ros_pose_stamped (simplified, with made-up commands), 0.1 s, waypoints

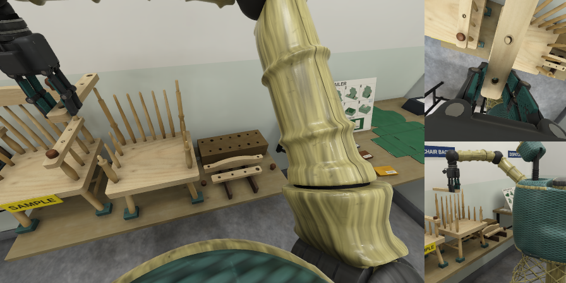R 602 167 569, -1 -1 -100, -18 -98 1, 40. Base. Head -24 43. Camera 127 -32 779, 67 -30 -68, -40 -92 0
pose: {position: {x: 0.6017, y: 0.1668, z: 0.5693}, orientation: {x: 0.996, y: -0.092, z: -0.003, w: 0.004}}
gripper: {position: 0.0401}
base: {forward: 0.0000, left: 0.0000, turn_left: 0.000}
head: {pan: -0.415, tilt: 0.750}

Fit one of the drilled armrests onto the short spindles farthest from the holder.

pose: {position: {x: 0.6030, y: 0.1667, z: 0.5559}, orientation: {x: 0.996, y: -0.086, z: 0.002, w: 0.001}}
gripper: {position: 0.0302}
base: {forward: 0.0001, left: 0.0000, turn_left: -0.001}
head: {pan: -0.413, tilt: 0.749}
